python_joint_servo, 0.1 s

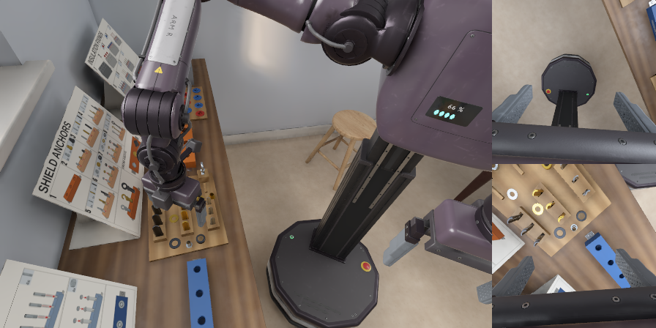R joints -12 104 -15 109 -60 4 110, 350 -471 198, 0 0 -100, 0 100 0, 110. L joints 153 -1 -131 115 -27 42 -153, 375 -19 385, 0 0 -100, 0 -100 0, 110. Torso joints 823. Base. Camera 593 -226 730, -63 -22 -75, -39 92 5
right.servo_j([-0.206, 1.811, -0.265, 1.901, -1.047, 0.076, 1.914])
right.gripper.move(0.110)
left.servo_j([2.668, -0.015, -2.290, 2.009, -0.470, 0.739, -2.675])
left.gripper.move(0.110)
torso.move(0.823)
base.move(0.000, 0.000, 0.000)

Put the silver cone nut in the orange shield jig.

right.servo_j([-0.176, 1.728, -0.261, 1.881, -1.105, 0.012, 1.880])
right.gripper.move(0.070)
left.servo_j([2.667, -0.016, -2.290, 2.007, -0.470, 0.739, -2.675])
